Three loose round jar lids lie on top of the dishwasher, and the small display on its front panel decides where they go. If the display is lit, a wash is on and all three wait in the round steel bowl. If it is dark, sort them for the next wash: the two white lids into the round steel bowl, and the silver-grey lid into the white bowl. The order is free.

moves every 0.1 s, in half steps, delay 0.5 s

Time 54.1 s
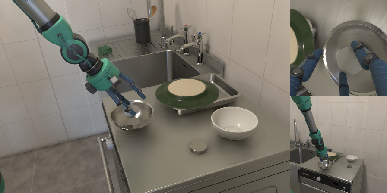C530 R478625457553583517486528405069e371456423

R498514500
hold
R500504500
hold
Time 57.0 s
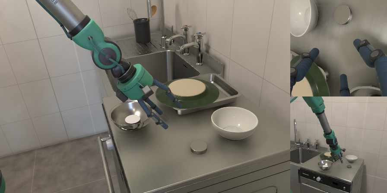C530 R510623433557582508471529409082e389463416

R509512489
hold
R500500498
hold
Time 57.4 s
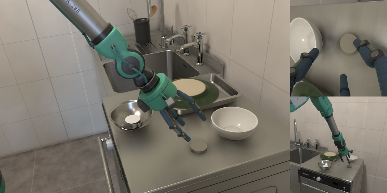C530 R526628420557582504465529411082e401470412

R500504498
R504514498
R512524499
R514534502
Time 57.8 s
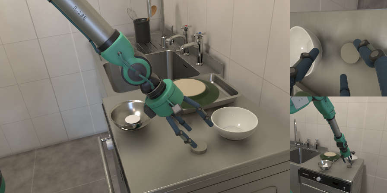C530 R529630417558582503463529412082e403473410

R514532502
R512530499
R510528499
R506518499
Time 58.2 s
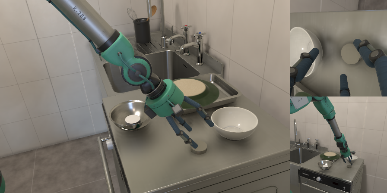C530 R529631416558581503463529412082e404474410

R502510500
hold
R500504500
hold
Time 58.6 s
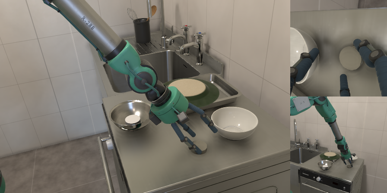C530 R533638417558582503463529412082e408480411

hold
R500500500500500500481
hold
hold
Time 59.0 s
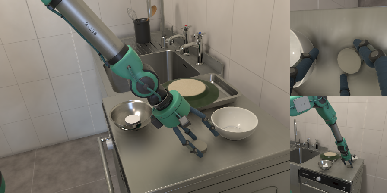C530 R533640417558582503464529411082e409482411

hold
hold
hold
R498482500
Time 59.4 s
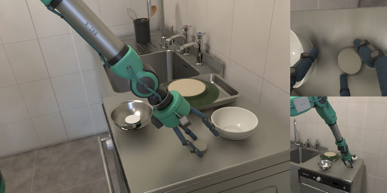C530 R534640416558582503464529411082e408482411

R500458500
R508428503500500498500
R515416508500498498500
R540422520
R567442533500496498500
